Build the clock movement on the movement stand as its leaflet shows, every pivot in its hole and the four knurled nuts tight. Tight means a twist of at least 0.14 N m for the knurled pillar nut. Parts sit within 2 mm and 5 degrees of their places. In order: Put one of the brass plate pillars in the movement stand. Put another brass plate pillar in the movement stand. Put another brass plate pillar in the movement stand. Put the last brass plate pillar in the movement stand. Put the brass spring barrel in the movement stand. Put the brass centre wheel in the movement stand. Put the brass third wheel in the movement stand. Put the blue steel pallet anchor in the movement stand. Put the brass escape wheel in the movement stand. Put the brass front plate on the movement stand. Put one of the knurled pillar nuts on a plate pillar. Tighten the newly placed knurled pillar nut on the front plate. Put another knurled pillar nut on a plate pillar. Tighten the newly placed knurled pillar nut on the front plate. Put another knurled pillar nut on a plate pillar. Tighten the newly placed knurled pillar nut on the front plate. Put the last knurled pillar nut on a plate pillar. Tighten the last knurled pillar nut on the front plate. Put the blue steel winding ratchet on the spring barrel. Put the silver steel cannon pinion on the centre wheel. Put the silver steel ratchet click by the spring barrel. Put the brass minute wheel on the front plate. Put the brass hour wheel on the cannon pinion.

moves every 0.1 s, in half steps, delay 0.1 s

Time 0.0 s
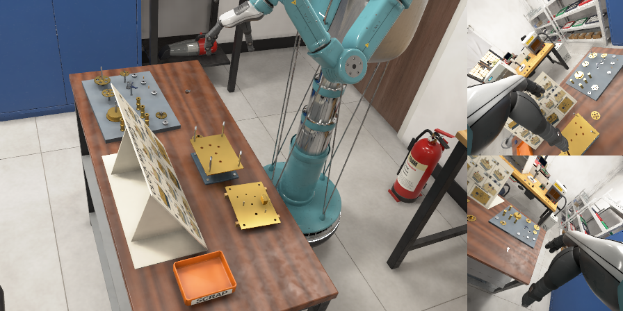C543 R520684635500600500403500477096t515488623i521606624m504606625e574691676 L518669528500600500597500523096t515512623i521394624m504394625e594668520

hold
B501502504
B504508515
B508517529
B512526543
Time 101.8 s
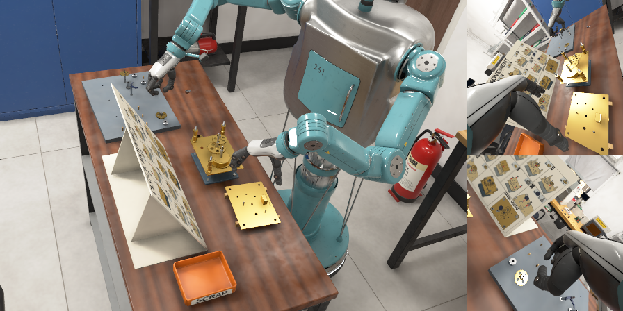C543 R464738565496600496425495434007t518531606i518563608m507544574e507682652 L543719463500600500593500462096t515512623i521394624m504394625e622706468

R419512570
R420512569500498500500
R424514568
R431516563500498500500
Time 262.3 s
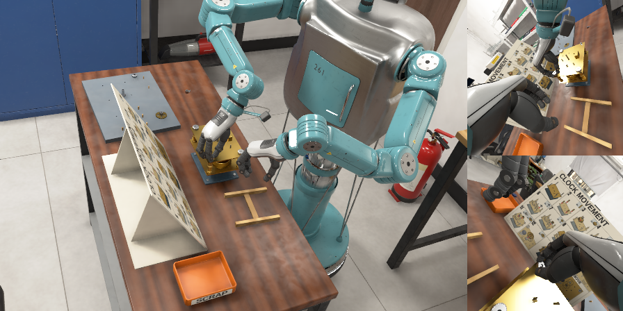C543 R514734491496600497416495446008t515535624i524557626m506559625e509667572 L543719462500600500593500462033t516477624i521429626m504429626e627701463

R501502502501530502500t500503499i500498499m500499499
Rt500499500i500501500m500501500
Rt500499500i500501500m500501500
R499502503t500498500i500501500m500501500
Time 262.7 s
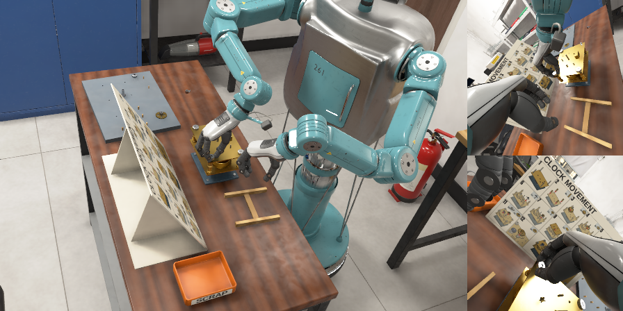C543 R514734491495600497410495458013t514533625i524560626m506561625e511668569 L543719462500600500593500462033t516477624i521429626m504429626e627701463

Rt500498500i500502500m500502500
Rt500495500i500506500m500505500
Rt501496500i499506499
Ri499505499m501502500
Ri500501499
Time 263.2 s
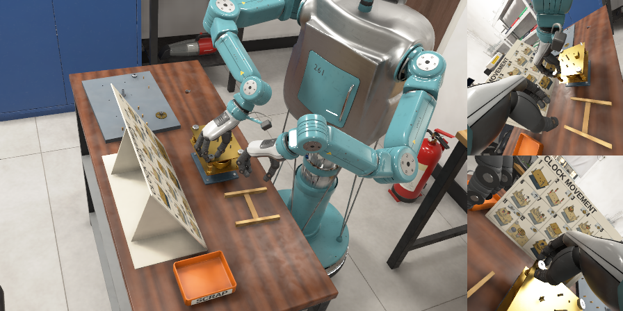C543 R513734491495600498410495457022t515529625i524565625m506565625e511668569 L543719462500600500593500462033t516477624i521429626m504429626e627701463

R500498500500496500500i500499500
R500498500500478500500
R500500500500456500500
R498502501500430500500e466492555
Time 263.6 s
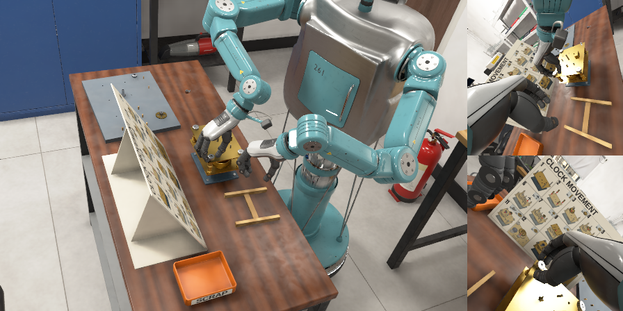C543 R514734491495600497415495448022t515528624i524565625m507565625e508668572 L543719462500600500593500462033t516477624i521429626m504429626e627701463

R499500503500412500500
R499498503500404500500e469488562
R499500503501406497500
R498500501499420498500e490480528
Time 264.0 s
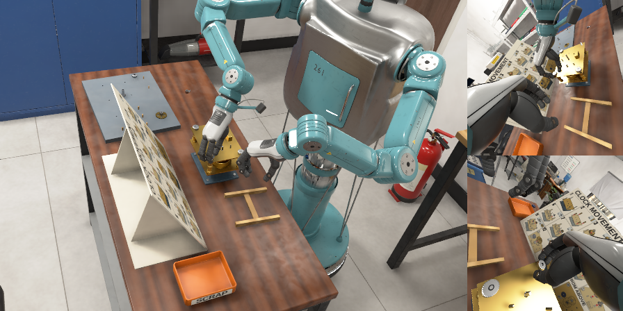C543 R514734492498600496470496405022t515528624i524565625m507565625e502666584 L543719462500600500593500462033t516477624i521429626m504429626e627701463

R497498499497432499500
R497498497500440500500
R497498497500440500500
R497500499500438500500e498568501
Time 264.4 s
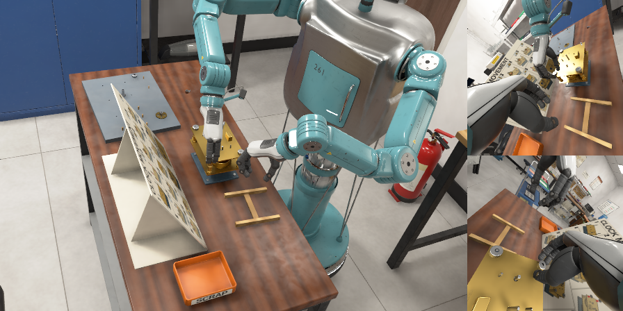C543 R513734492500600496510496401022t515528624i524565625m507565625e501667586 L543719462500600500593500463033t516477624i521429626m504429626e627701463

R498500501500438500500e506584493
R498500501500430500500e519580473
R497500499500416500500
R499504498500416500500t500505500i500495500m500495500
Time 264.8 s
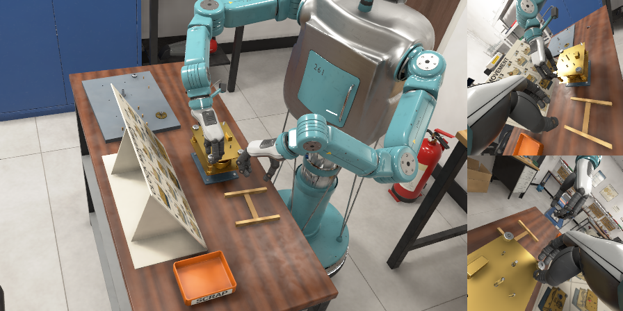C543 R513734492503600497563496422022t515528624i524565625m507565625e505682580 L543719462500600500593500463033t516477624i521429626m504429626e627701463

R501500497498430501500
R502500499500454500500t500505500i500495500m500495500
R500498500501480502500t500505500m499500500
Rt500504499m500498499
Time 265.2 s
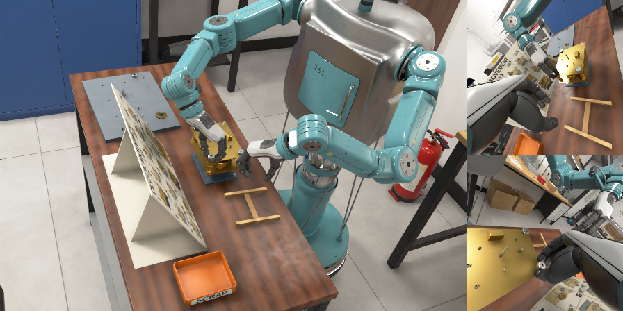C543 R513734491505600497586494449013t515532625i524560626m506561625e513682567 L543719462500600500593500463033t516477624i521429626m504429626e627701463

Rt501511496i499496498m500495497
R500500500500500500500t501515494i499493497m500492496
Rt501511496i499495498m500494497
Rt500511497i499495499m499493498
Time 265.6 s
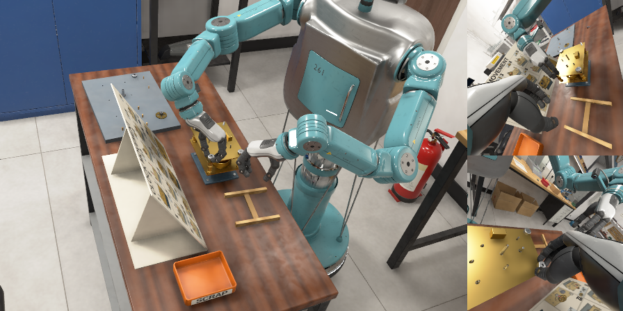C543 R513734492505600497586495449010t516535624i524559625m507561625e513682567 L543719462500600500593500462033t516477624i521429626m504429626e627701463

R499498498500510500500
R499498498501530502500
R500500500501554502500
R500500500500576500500t501512496i499494498
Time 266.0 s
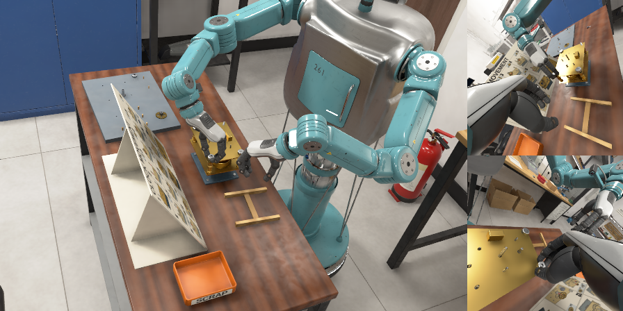C543 R513734491503600497574496433010t516534624i524559625m506560625e508683575 L543719462500600500593500462033t516477624i521429626m504429626e627701463

R500500500497586499500t501515495i498493498m500493497e457482580
R500498500497582499500t501517494i498492497m500492497
R500498500497574499500
R502500499499570498500t500516494e489484522
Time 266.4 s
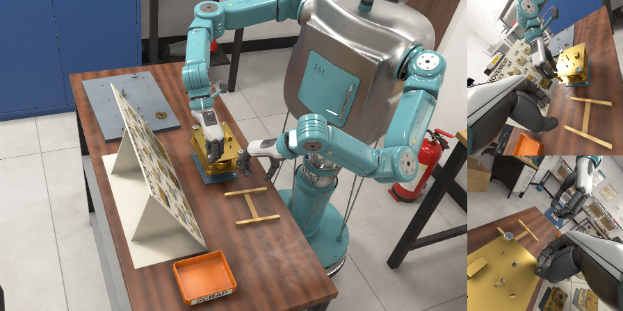C543 R513734491501600496530496405009t516535624i524559625m506559625e501678587 L543719462500600500593500462033t516477624i521429626m504429626e627701463

R503500501500570500500e497514510
R502500499500574500500e505544502
R500500500500584500500
R500500500500594500500
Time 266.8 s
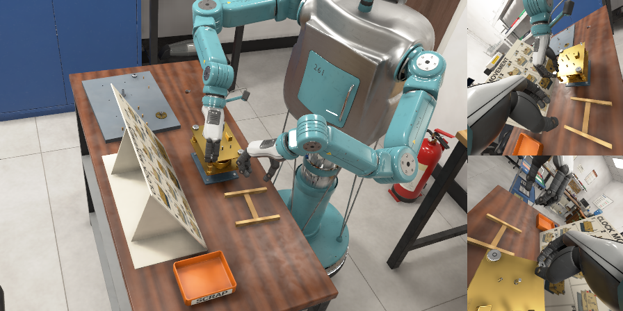C543 R513734491499600496478495403009t516535624i524559625m506559625e502683587 L543719462500600500593500462033t516477624i521429626m504429626e627701463

R499500498500600500500
R499500498500598500500
R500498500498582501500
R500498500499560503500t500513496i499493498m500494497
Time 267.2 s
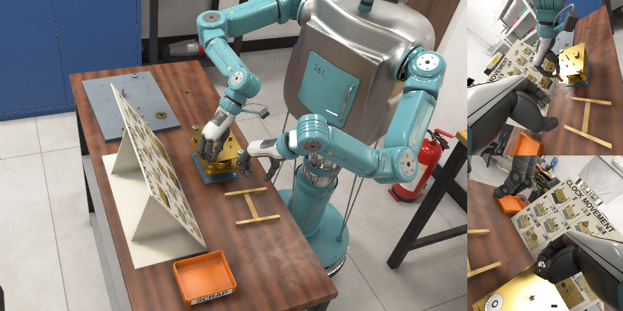C543 R514734491496600497421495439009t516535624i524559625m506559625e509687575 L543719462500600500593500463033t516477624i521429626m504429626e627701463

R500500500501534502500t500505499i500497499m500498499
Rt500499500i500501500m500501500
Rm500501500
Rt500499500i499502500m500502500
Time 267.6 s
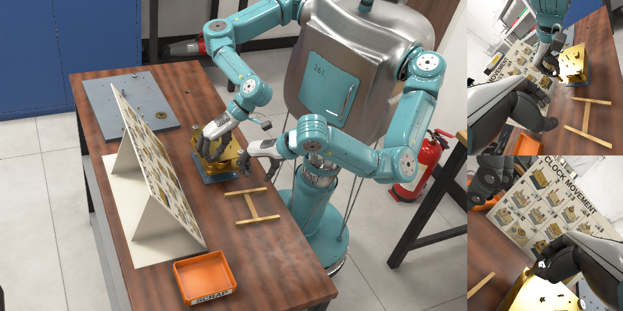C543 R514734491495600498410494457012t516533624i524560625m506561626e511687571 L543719462500600500593500462033t516477624i521429626m504429626e627701463

Rt500499500i499502500m500502500
Rt500497500i500503500m500503500
Ri500503500
hold
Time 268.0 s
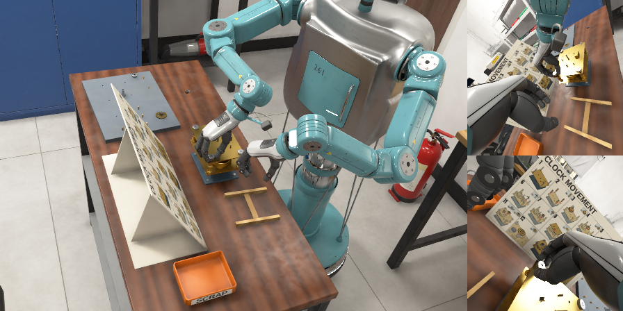C543 R514734491495600498410494457019t516530624i524565625m506564625e511687571 L543719462500600500593500462033t516477624i521429626m504429626e627701463

Ri500501500m500501500
R500500500500498500500t500499500
R500500500499482498500
R498500501499462498500
R499500503500436500500e466488553
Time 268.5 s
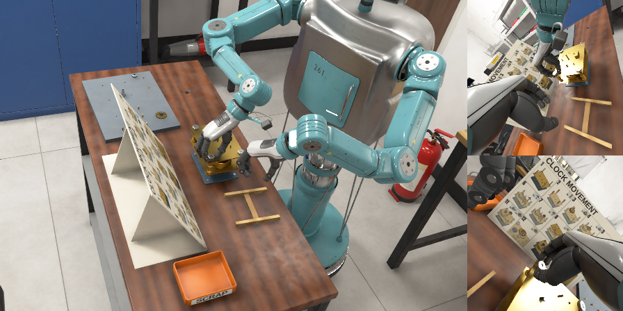C543 R514734491496600497414495449020t515529624i524565625m506565625e509687575 L543719462500600500593500462033t516477624i521429626m504429626e627701463

R499500503500414500500
R499500503500402500500
R498498501499402498500
R498498501499408498500e482474535
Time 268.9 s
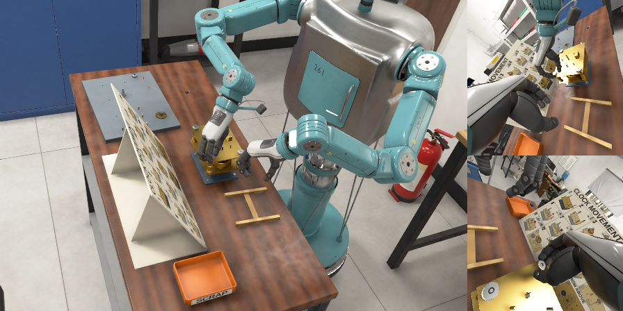C543 R514734492497600496460495409020t516529624i524565625m506565625e502684587 L543719462500600500593500462033t516477624i521429626m504429626e627701463

R496498500499416498500
R495498498497422499500
R497498497497424499500
R499500498500422500500
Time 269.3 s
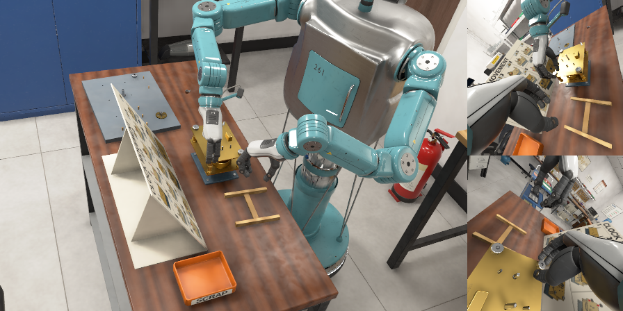C543 R513734492501600495519495402020t516529624i524565625m506565625e502683588 L543719462500600500593500463033t516477624i521429626m504429626e627701463

R499500498500416500500
R499502498500408500500t500502500i500498500m500498500
R499500498500418500500t500505500i500495500m500495500
R502500499500436500500i500495500m500495500
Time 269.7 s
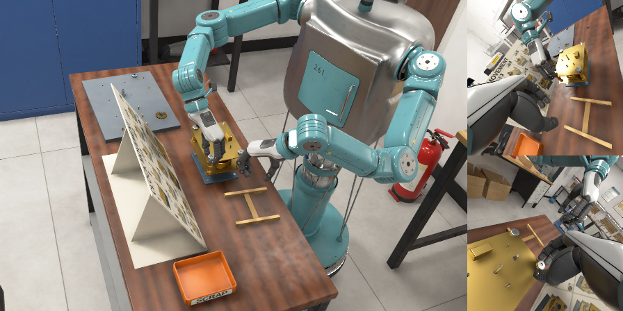C543 R513734491504600497572495431019t516530624i524564625m506564626e509685573 L543719462500600500593500463033t516477624i521429626m504429626e627701463

R502498499500464500500t499504500i500495500m500495500
R500500500501486502500t500502499i500499499m500499499
Rt500509497i499497499m500497498
Rt501516494i499494497m500494496
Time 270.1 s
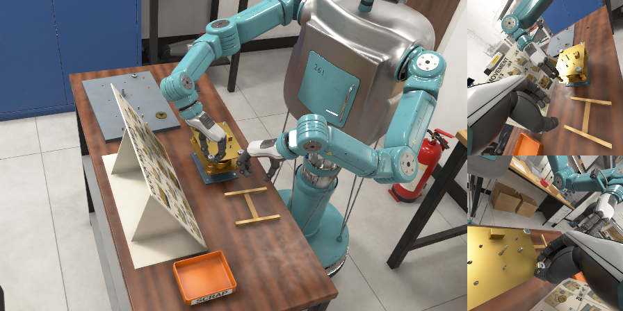C543 R513734491505600497586495449013t516533624i524560625m506560626e514683567 L543719462500600500593500462033t516477624i521429626m504429626e627701463

R500500500500502500500t501517494i498491497m500491496
R500498500500516500500
R500498500500536500500
R498498501500564500500t500512496i499494498m500494497e451504581
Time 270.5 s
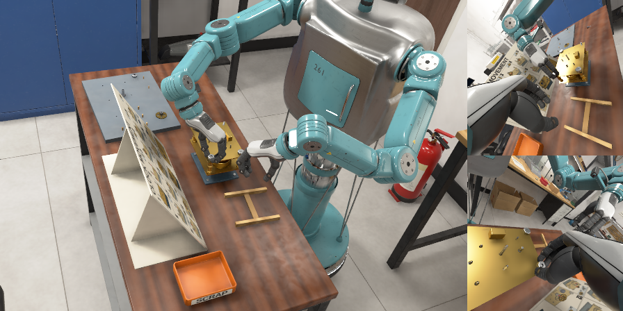C543 R513734491504600498582495443010t516534624i523559625m506560625e510685572 L543719462500600500593500462033t516477624i521429626m504429626e627701463

R498500501500584500500
R501498502498588501500t501513496m499493497
R501498502498582501500t501515495i499493498m499491497
R501500502497578499500t502516495e483488533
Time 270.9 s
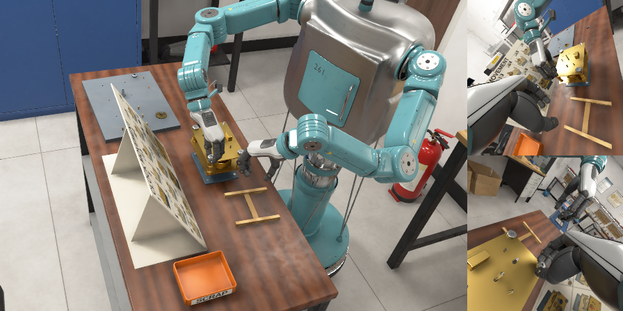C543 R513734492501600496537496407010t515535624i524559625m506561625e502682587 L543719462500600500593500462033t516477624i521429626m504429626e627701463

R502500499499580498500m500491496e497520519
R500500500499582498500e506538504
R502500499500588500500
R502500499500596500500
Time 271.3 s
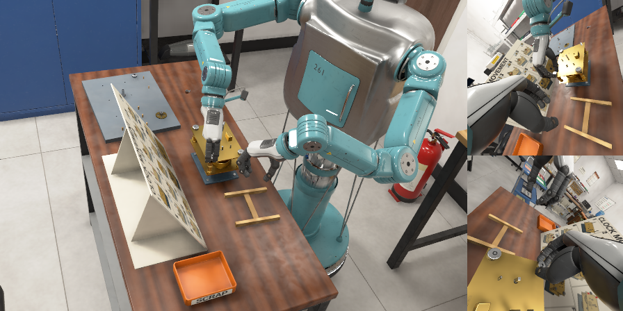C543 R513734492499600496480496402009t515535624i524559625m506560625e502687588 L543719462500600500593500462033t516477624i521429626m504429626e627701463

R501500497500600500500
R499500498500598500500
R499500498501582502500
R500500500501564502500t503513496m499492497e533500448
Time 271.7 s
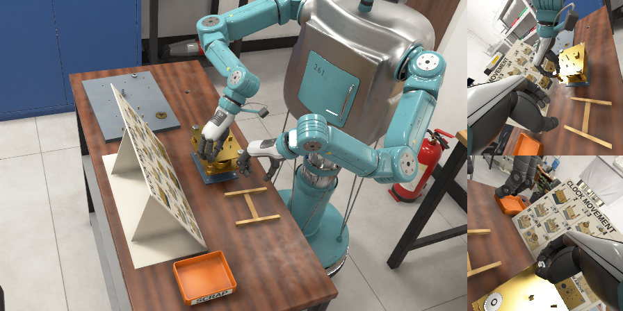C543 R514734491497600497422495438009t515535624i524559625m506560625e509690576 L543719462500600500593500462033t516477624i521429626m504429626e627701463

R500498500501538502500t501506498i499498499m500497499
Rt500499500i500501500m500501500
Rt500499500i500501500
Rt500499500i500502500m500502500
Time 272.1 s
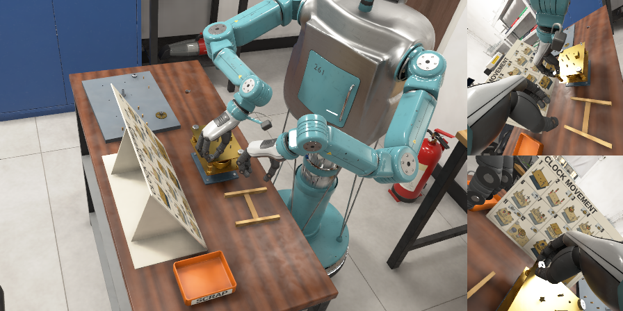C543 R513734491495600498410495457014t515533624i524561625m506561625e512690572 L543719462500600500593500462033t516477624i521429626m504429626e627701463

Rt500499500i500502500m500502500
Rt500498500i500503500m500503500
Rt500497500
Rt500498500
Ri500501500
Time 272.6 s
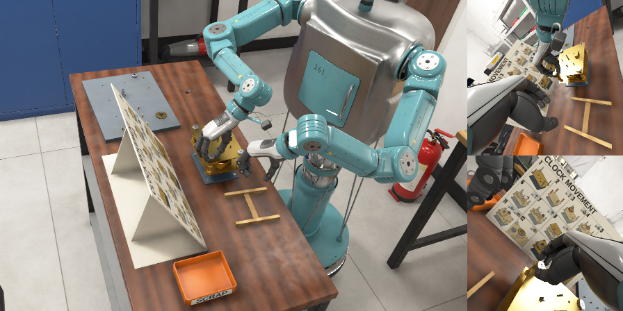C543 R513734491495600498410495457019t514530624i524564625m506564625e512690572 L543719462500600500593500462033t516477624i521429626m504429626e627701463

Rt501499500
R500502500500484500500
R498502501500464500500i499501500
R497502503500438500500
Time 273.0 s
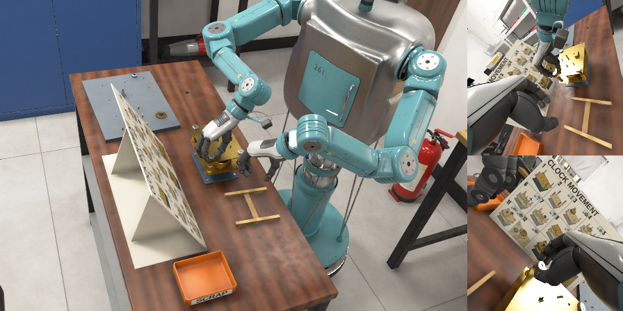C543 R513734491495600497416495446020t515529624i524564625m506564625e510690575 L543719462500600500593500462033t516477624i521429626m504429626e627701463

R499500503499416498500
R498500501499404498500e464486565
R498500501500402500500
R498498501500406500500
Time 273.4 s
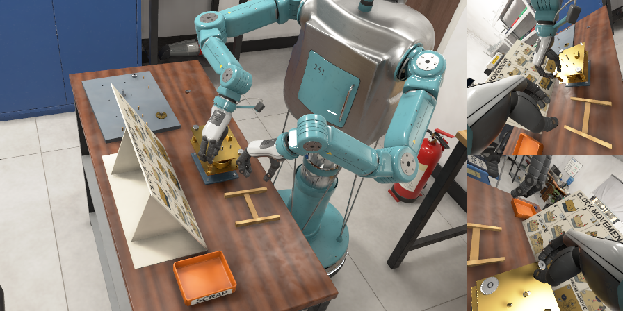C543 R513734492498600496466495406020t516529624i523565625m506564625e503687587 L543719462500600500593500462033t516477624i521429626m504429626e627701463

R498498501499412498500e488478518
R496498500499416498500
R495498498499418498500
R498500496499418498500
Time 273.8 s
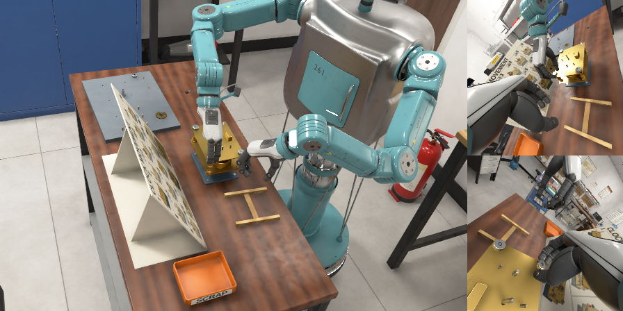C543 R513734492501600496527496404020t516529624i523565625m506564625e502685588 L543719462500600500593500463033t516477624i521429626m504429626e627701463

R497500499500412500500
R497500499500408500500t500502500i500498500m500497500
R501500497499420498500t500504500i500495500m500495500
R503498497497442499500m500495500
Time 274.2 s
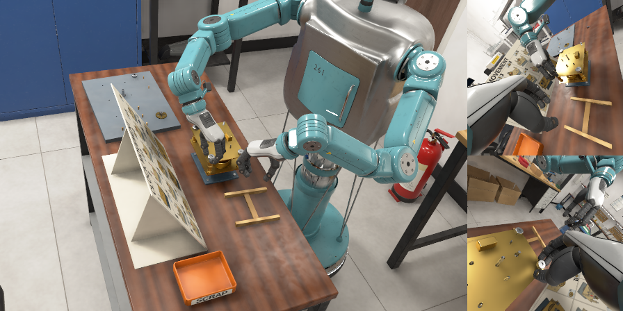C543 R513734491505600497581494442015t516532624i524562625m506561625e510686572 L543719462500600500593500463033t516477624i521429626m504429626e627701463

R502498499498468501500t499504500i500495500m500495500
Rt499500500i500499500m500499500
Rt500507498i500497499m500497498
Rt501514496i499495498m500494497
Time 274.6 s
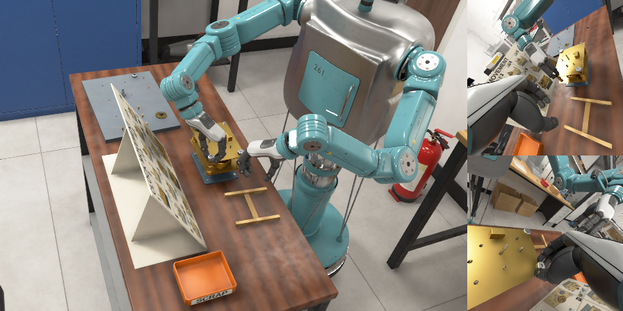C543 R513734491505600497586494449011t515533624i524560625m506559625e514684567 L543719462500600500593500462033t516477624i521429626m504429626e627701463

R498500501501504502500t501512496
R498500501501520502500t501512496i499494498m500493497
R498500501501542502500
R498500501500568500500e453508580
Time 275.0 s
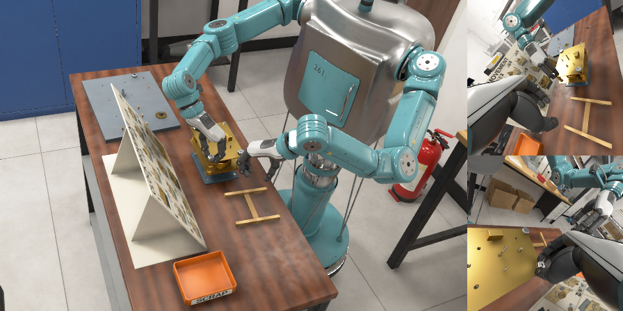C543 R513734491503600497578496437010t515535624i524560625m507559625e510686573 L543719462500600500593500462033t516477624i521429626m504429626e627701463

R499500503499586498500t501513496i499493498m499492497
R501500502499588498500t501515495i498492497m499491496
R501500502499584498500t502516494
R503500501500582500500i498492497e488504533
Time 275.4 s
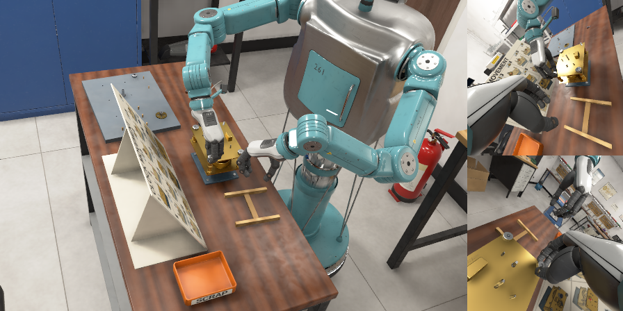C543 R513734491501600496527496404009t516535624i524559625m506559625e502685587 L543719462500600501593500462033t516477624i521429626m504429626e627701463

R503500501498584501500
R502500499498588501500
R502500499500592500500
R502500499500596500500
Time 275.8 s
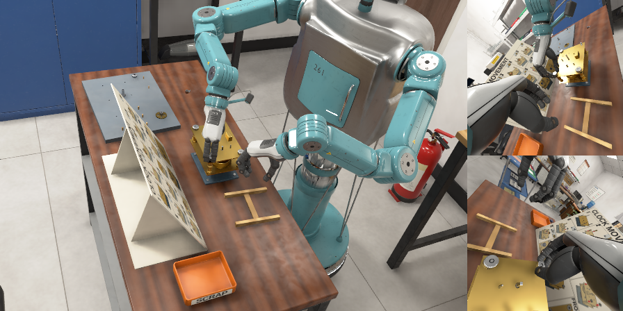C543 R513734491498600496465496406009t516535623i524560625m506559625e503687587 L543719462500600500593500462033t516477624i521429626m504429626e627701463

R501500497500598500500
R501500497500594500500
R500500500501576502500
R500500500501554502500t501510497i499495499m500494498
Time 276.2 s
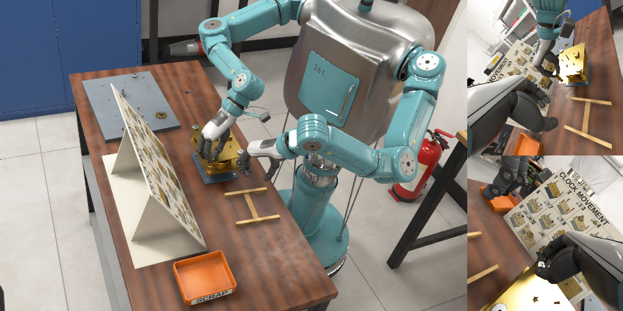C543 R513734491496600497413495450009t516535624i524559625m506558625e510690575 L543719462500600500593500463033t516477624i521429626m504429626e627701463

R500500500501528502500t500503500i500499500m500499500
Rt500499500i500501500m500501500
Rt500499500i500502500m500501500
R500500500t500499499m500502499
Rt500498500i500502500m500503500
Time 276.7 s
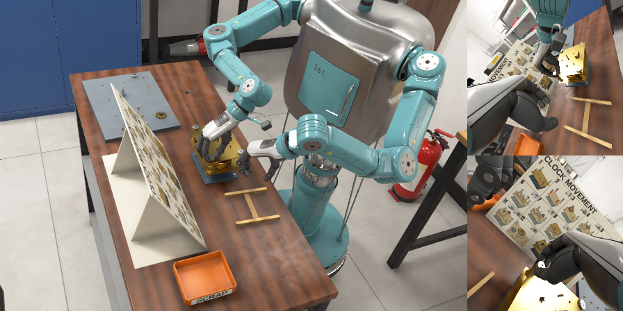C543 R513734491495600498410495457014t516532624i524562625m506560625e512691572 L543719462500600500593500462033t516477624i521429626m504429626e627701463

Rt500498500i500502500m500503500
hold
R500500500500494500500m500502500
R500500500500476500500t500499500i500501500
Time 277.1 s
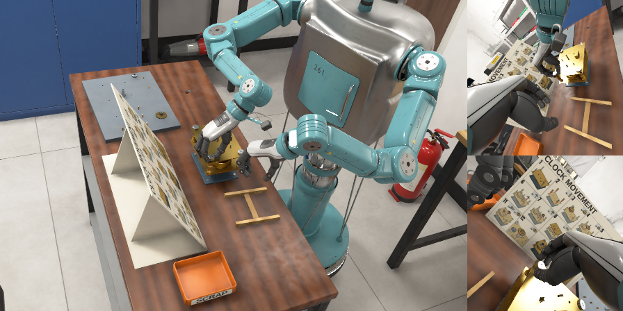C543 R513734491495600498411495456018t516531624i524563625m506563625e512691572 L543719462500600500593500462033t516477624i521429626m504429626e627701463

R498500501499454498500t499498500
R497500503499428498500m500501500e463490558
R499500503500410500500i500501500
R499500503500402500500
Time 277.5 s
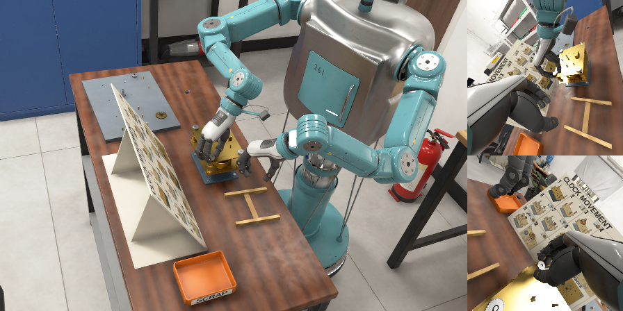C543 R513734491497600496441495419020t515529624i524564625m506565625e505689583 L543719462500600500593500462033t516477624i521429626m504429626e627701463

R498500501499404498500
R496500500499410498500e484478528
R497498499499414498500
R496498500499418498500
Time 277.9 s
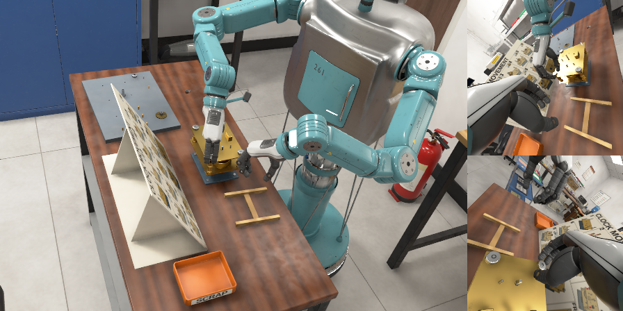C543 R513734492500600496504496400021t515529624i524565625m506565625e502686589 L543719462500600500593500463033t516477624i521429626m504429626e627701463

R497498499497418499500
R497502499498414501500
R497502497500408500500
R499500498500412500500t500504500i500495500m500495500
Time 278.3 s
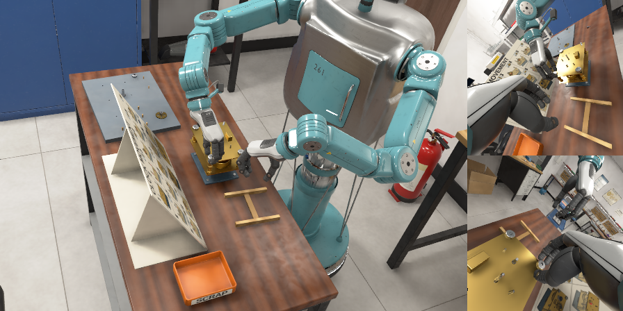C543 R512734491503600496561495421021t515529624i524565625m506565625e506687580 L543719462500600500593500463033t516477624i521429626m504429626e627701463

R501498497500428500500
R502500499500452500500i500495500m500495500
R500500500501478502500t500503501i500499500m500495500
R498500501501494502500t500501500i499498500m500499500
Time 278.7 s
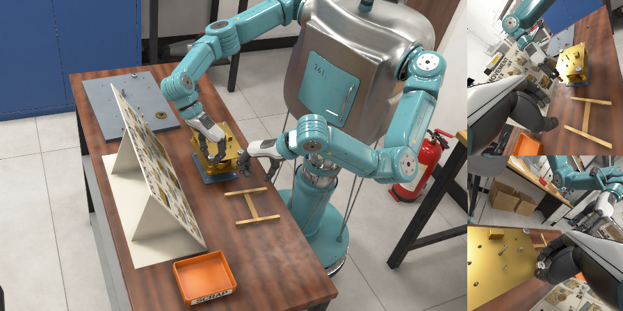C543 R513734491505600497586494449013t515532624i524561626m506560626e514685567 L543719462500600500593500463033t516477624i521429626m504429626e627701463

Rt501508497i499495498m500497498
Rt501514495i498491497m500494496
R498500501500510500500
R499500503500528500500t501513496i498491497m499493497
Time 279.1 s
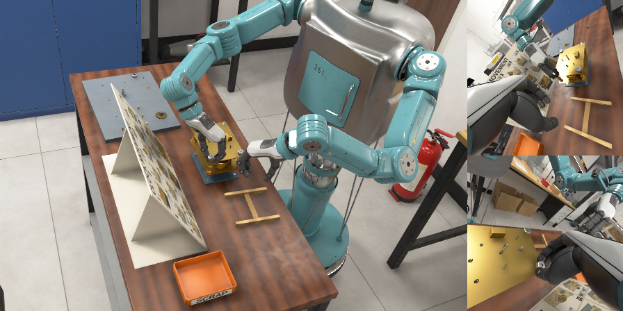C543 R513734491504600497583495445010t515534624i524560625m507559625e514685567 L543719462500600500593500462033t516477624i521429626m504429626e627701463

R499500503501552502500t502514495m499492497e454512573
R499500503501578502500t502515495i498490497
R501500502498590501500
R501500502497588499500
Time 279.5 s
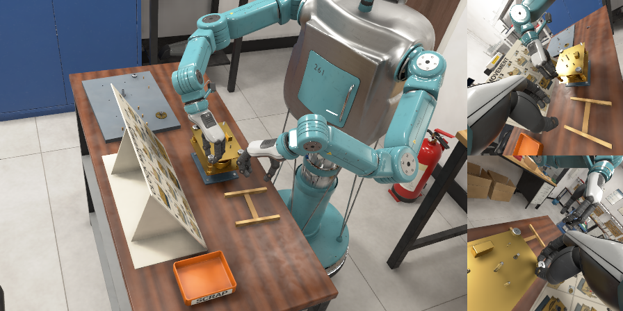C543 R513734491501600497549496413009t515535623i524560626m506559625e504687583 L543719462500600500593500462033t516477624i521429626m504429626e627701463

R501500502497582497500
R503500501499582498500e494514526
R503500501500584500500e506532508
R502500499500590500500
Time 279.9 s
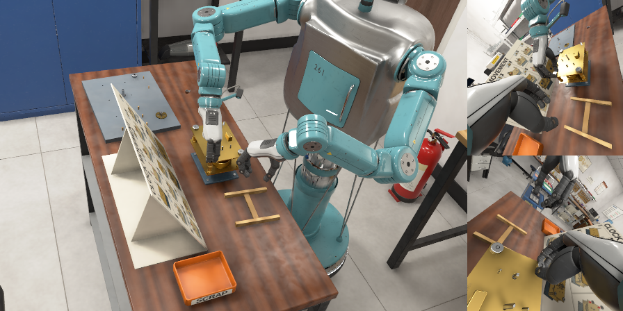C543 R513734491499600496483496401009t515535623i524560626m506559625e502689589 L543719462500600501593500462033t516477624i521429626m504429626e627701463

R502500499498596501500
R502500499498598501500
R500500500500598500500
R500500500500586500500e535504434
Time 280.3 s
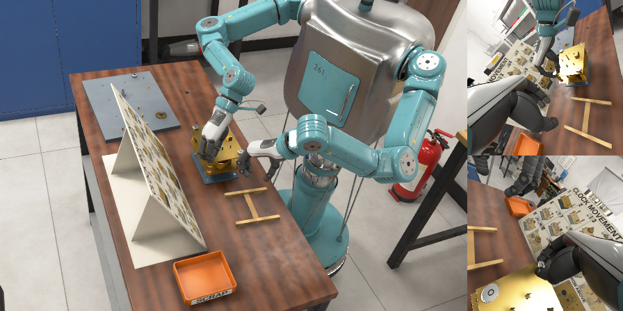C543 R513734491497600496429495430009t516535624i524560626m506558625e508693580 L543719462500600500593500463033t516477624i521429626m504429626e627701463

R502500499501568502500t500514495e529490445
R500500500501542502500t500507498i499496499m500497499
Rt500499500i500501500m500501500
Ri500501500
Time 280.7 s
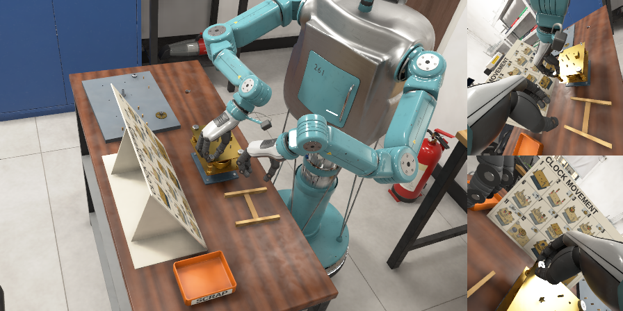C543 R513734491495600498410495457012t516533624i524561626m506559625e512691572 L543719462500600500593500462033t516477624i521429626m504429626e627701463

R500500500500500500500t500499500i500502500m500502500
Rt500499500i500502500m500502500
Rt500498500i500503500m500503500
Rt500498500
hold
